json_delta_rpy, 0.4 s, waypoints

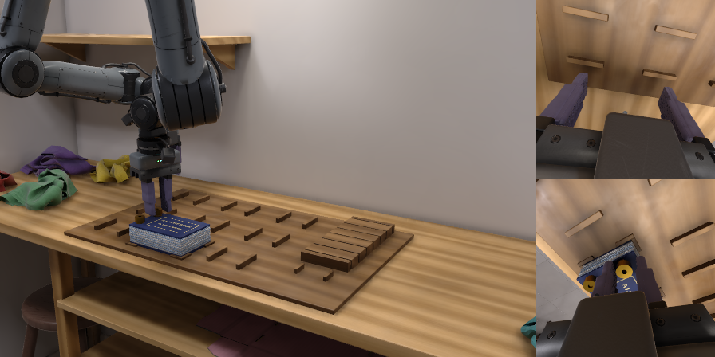R 164 116 71, 1 0 -100, 99 16 1, 28. L 243 311 91, 0 0 -100, -89 -45 0, 94. Base. Camera -214 -990 452, 49 83 -27, 86 -51 0

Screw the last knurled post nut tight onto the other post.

{"right": {"position": {"x": -1.1, "y": -0.8, "z": 0.1}, "rotation": {"roll": -0.2, "pitch": 0.5, "yaw": 47.7}}, "left": {"position": {"x": 0.1, "y": -0.2, "z": 0.2}, "rotation": {"roll": -0.3, "pitch": 0.2, "yaw": -0.4}}, "base": {"forward": -0.2, "left": -0.2, "turn_left": 0.0}}
